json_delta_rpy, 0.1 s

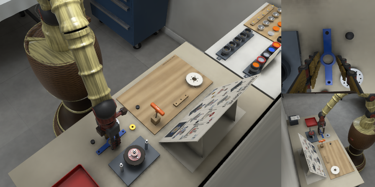R 544 -229 21, 0 0 -100, -99 14 0, 46. Base. Camera 908 -507 1039, -34 45 -83, 79 61 1

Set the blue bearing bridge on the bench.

{"arm": {"grip": 0.40}}
